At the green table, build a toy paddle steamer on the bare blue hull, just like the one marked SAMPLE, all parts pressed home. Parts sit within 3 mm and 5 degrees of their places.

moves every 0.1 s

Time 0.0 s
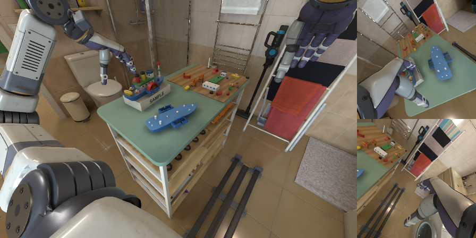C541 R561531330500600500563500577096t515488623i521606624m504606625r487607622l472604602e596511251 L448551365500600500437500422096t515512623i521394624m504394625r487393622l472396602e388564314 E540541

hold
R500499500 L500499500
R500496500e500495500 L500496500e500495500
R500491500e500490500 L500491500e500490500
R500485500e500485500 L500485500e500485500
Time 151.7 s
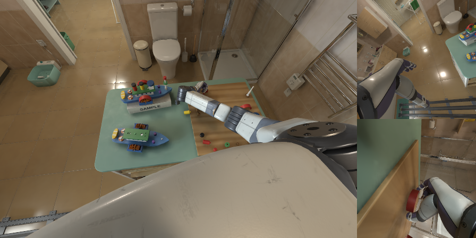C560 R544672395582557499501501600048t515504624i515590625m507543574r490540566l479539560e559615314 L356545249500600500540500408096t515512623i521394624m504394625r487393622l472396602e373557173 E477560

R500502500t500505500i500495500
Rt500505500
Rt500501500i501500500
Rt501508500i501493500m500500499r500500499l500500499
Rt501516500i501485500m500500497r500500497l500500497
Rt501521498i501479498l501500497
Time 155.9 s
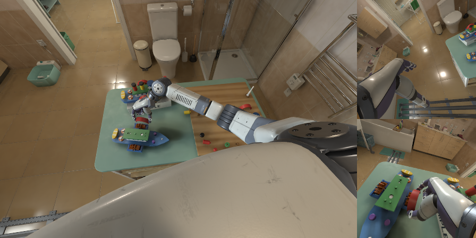C560 R451656337495593464401500513041t516510625i515586625m507545563r490543556l478542551e552614316 L356545249500600500540500408096t515512623i521394624m504394625r487393622l472396602e374557173 E477560

R482508489495495501500
R490509494
R496508497499499500500
hold
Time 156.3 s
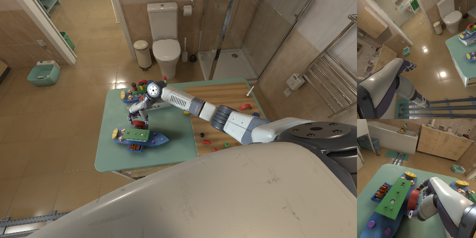C560 R447659335496592461400500510041t516510625i515586625m507545563r490543556l478542551e546615315 L356545249500600500540500408096t515512623i521394624m504394625r487393622l472396602e373557173 E477560

R500501500
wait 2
R500505501
R500509502501499500500
R500512502
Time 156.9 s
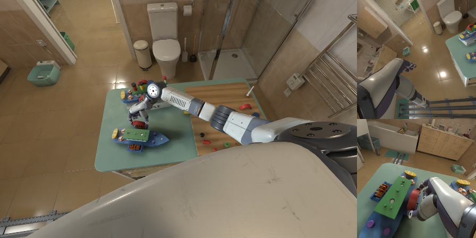C560 R447661335496592461400500510041t516510625i515586625m507545563r490543556l478542551e545615315 L356545249500600500540500408096t515512623i521394624m504394625r487393622l472396602e373557173 E477560

R500511501
R500511500
R500509500
R500505499499500500500
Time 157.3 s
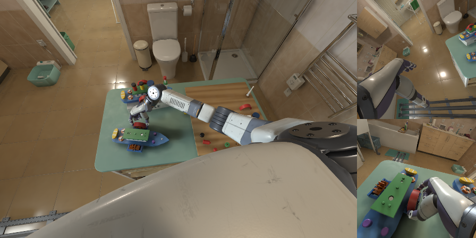C560 R447664335497592462400500509041t516510625i515586625m507545563r490543556l478542551e544616314 L356545249500600500540500408096t515512623i521394624m504394625r487393622l472396602e373557173 E477560

R500503499498500501500
R500502500493500501500
R500503502489500501500
R500503503486500501500
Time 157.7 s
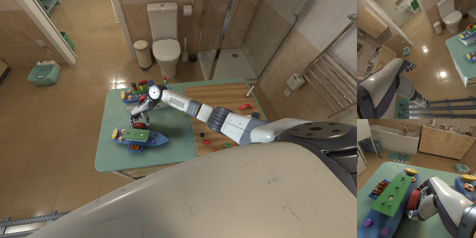C560 R447666335496589454400500509041t516510625i515586625m507545563r490543556l478542551e542615314 L356545249500600500540500408096t515512623i521394624m504394625r487393622l472396602e373557173 E477560

R500503503487500502500
R500502503491500501500
R500501501
hold
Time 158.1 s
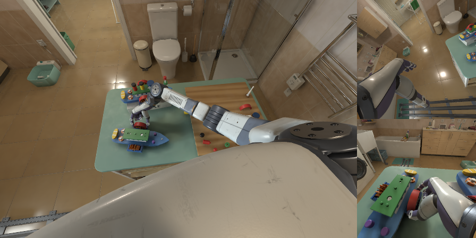C560 R447666335495582443400500509041t516510625i515586625m507545563r490543556l478542551e538614315 L356545249500600500540500408096t515512623i521394624m504394625r487393622l472396602e374557173 E477560

hold
R500500500500500500500t501511500i501489500
Rt501500500i500499500
Rt500498500i500502500
Rt500496500i500504500
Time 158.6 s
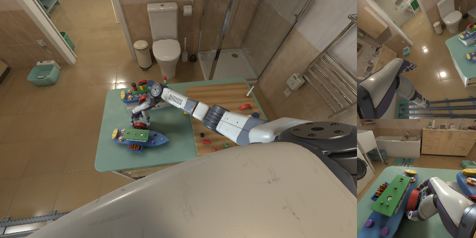C560 R447666335495582443400500509044t516507625i515588625m507545563r490543556l478542551e538614315 L356545249500600500540500408096t515512623i521394624m504394625r487393622l472396602e373557173 E477560

Rt499490500i500510500m500499503r500499502l500499501
Rt499490500m500499506r500496504l501498505
Ri500505500m500500507r500499505l500498503
Rt500498500m500500506r500499503l501498505
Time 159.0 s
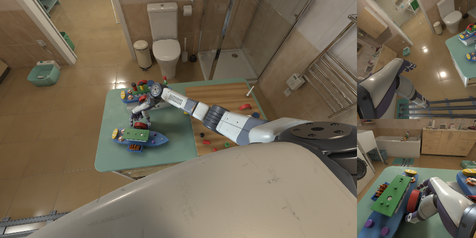C560 R447666335495582443400500509059t515497625i515597626m507544569r490541560l478540554e538614315 L356545249500600500540500408096t515512623i521394624m504394625r487393622l472396602e373557173 E477560

R500497500i500499500m500500506r500501505l500500503
R500491500
R503482501t500502500i500497500r500499504l501500503
R507474502t500509501i500491501m500500499r500499501l501499501
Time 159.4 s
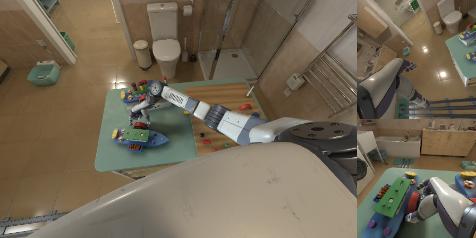C560 R448662336495582443400500509056t515498625i515594626m507544574r490541565l479540558e539614315 L356545249500600500540500408096t515512623i521394624m504394625r487393622l472396602e374557173 E477560

R519474504502499500500t500503500i500496500m499500500r500499501l501499502e525496507
R536481507503499500500t500499500i500502500m500500501r500500501
R552489510504498499500l500500501
R559493512505498500500t500497499m500500501
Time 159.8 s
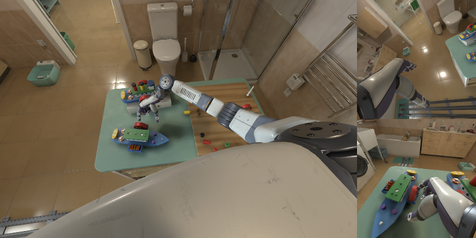C560 R460655338496585447400500508054t515500625i515594626m506544574r490540566l479539559e552613317 L356545249500600500540500408096t515512623i521394624m504394625r487393622l472396602e374557173 E477560

R561496512507498500500
R562498513507498499500
R561499512507497499500
R561499512508497499500
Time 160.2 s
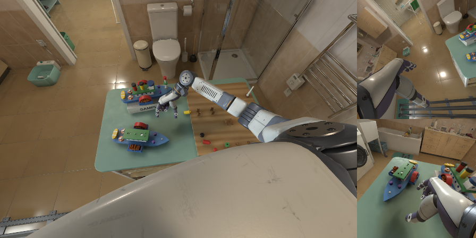C560 R486654344497590456400499504056t515499624i515595626m506543574r490540566l479539560e571611315 L356545249500600500540500408096t515512623i521394624m504394625r487393622l472396602e374557173 E477560

R561499512509497500500
R562499512509497500500
R562500512510497499500
R561500512510497499500
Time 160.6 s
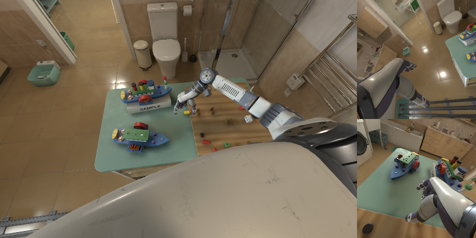C560 R507654349499594467400499501056t515499624i515595626m506543574r490540566l479539560e589606311 L356545249500600500540500408096t515512623i521394624m504394625r487393622l472396602e373557173 E477560

R561500512510497500500
R562500512510496500500e539476486
R562500511510496500500e537474486
R561500512510497500500
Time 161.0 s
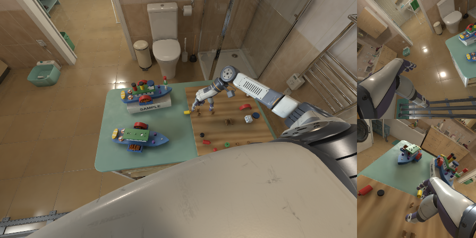C560 R534654355500598482400499496056t515499624i515595626m506543574r490540566l479539560e605597305 L356545249500600500540500408096t515512623i521394624m504394625r487393622l472396602e373557173 E477560

R562500512510497500500
R562500512509497500500
R562500512509497500500
R560500512509497500500
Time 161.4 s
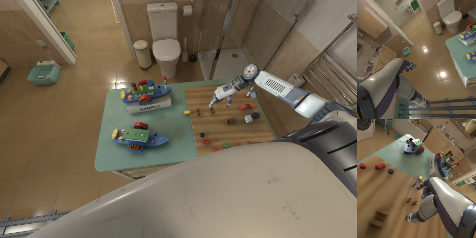C560 R557654360500600495400499492056t515499624i515595626m506543574r490540566l479539560e615588299 L356545249500600500540500408096t515512623i521394624m504394625r487393622l472396602e373557173 E477560

R561501512509497500500
R562502512509497501500
R561504512508498501500
R559505512507498500500
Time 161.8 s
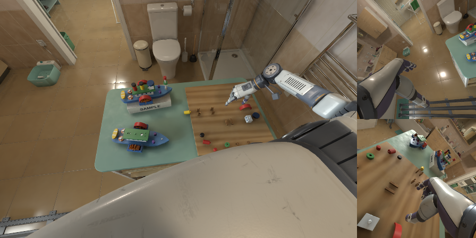C560 R578655365498600505401499489056t515499624i515595626m506543574r490540566l479539560e621582295 L356545249500600500540500408096t515512623i521394624m504394625r487393622l472396602e373557173 E477560

R553507510506498500500
R546509509504498500500
R537512507503499500500
R529513507503499500500
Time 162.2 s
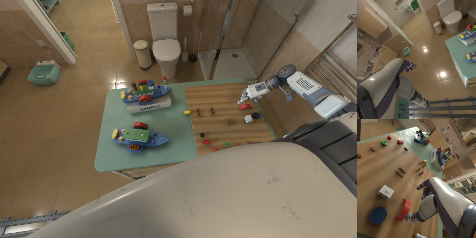C560 R598658369497599512401499487056t515499624i515595626m506543574r490540566l479539560e620583295 L356545249500600500540500408096t515512623i521394624m504394625r487393622l472396602e373557173 E477560

R519514504
R510513502
R504510501
hold
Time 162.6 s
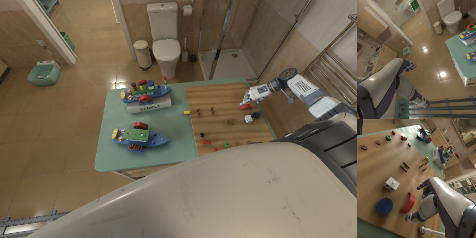C560 R602663370497599513401499486056t515499624i515595626m506543574r490540566l479539560e617587297 L356545249500600500540500408096t515512623i521394624m504394625r487393622l472396602e373557173 E477560

hold
hold
R500503499
R500506499501500500500e500499500
R500511499
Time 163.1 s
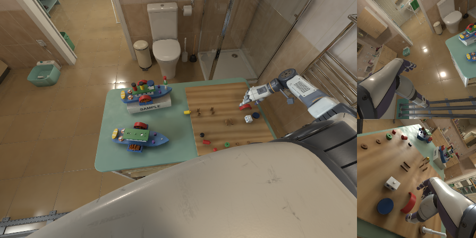C560 R602664370497599513401499486056t515499624i515595626m506543574r490540566l479539560e617587297 L356545249500600500540500408096t515512623i521394624m504394625r487393622l472396602e373557173 E477560

R501512499
R500514499
R499512500t500506500i500497499
R499511500
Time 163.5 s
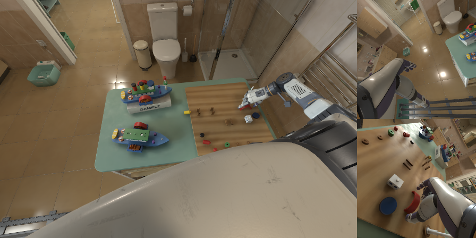C560 R602669370497599514401499486054t515500624i515594626m506543574r490540566l479539560e615590298 L356545249500600500540500408096t515512623i521394624m504394625r487393622l472396602e374557173 E477560

R500507500t500506500i500496499
R500504500t500506500i500494500
Rt500506500i500493500
Rt500505500i500493500
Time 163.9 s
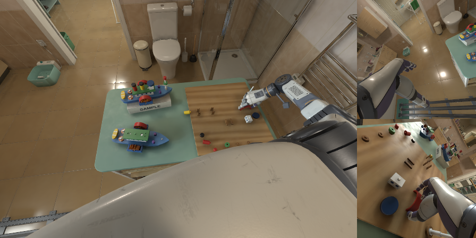C560 R602671370497599514401499486043t515507624i515587625m506543574r490540566l479539560e614591298 L356545249500600500540500408096t515512623i521394624m504394625r487393622l472396602e374557173 E477560

Rt500505500i500494500
Rm500500499
Rt500513500i500487500m500500497r500500498l500500498
Rt501521498i501480498r500500497l501500497
Rt501522498i502479498m500500497
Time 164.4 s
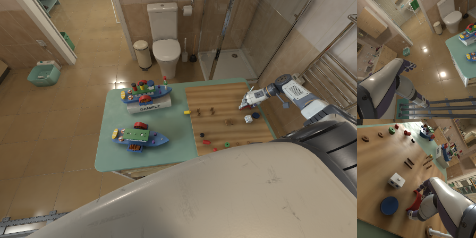C560 R602671370497599514401499486040t515509624i515584625m506544572r490540564l479539557e614591298 L356545249500600500540500408096t515512623i521394624m504394625r487393622l472396602e374557173 E477560

Rt501522498i502479498m500500497r500500497l501501497
R500497500i502478498m500500497r500500497
R500491500t501522497m500500497l500500498
R499482500t502522497m500500497r500500497l500500498
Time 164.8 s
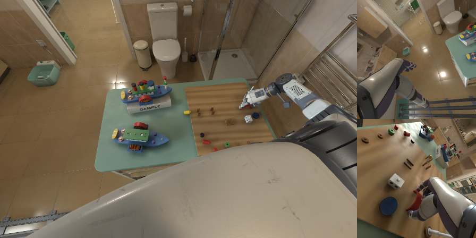C560 R602670370497599514401499486039t515509625i515584625m506544569r490540561l479540555e615590298 L356545249500600500540500408096t515512623i521394624m504394625r487393622l472396602e374557173 E477560

R496473498501501500500
R488467495m500500497r500501497l500501498
R477463489501501500500
R464465485501501500500m500500497r500501498l500501498e523463483
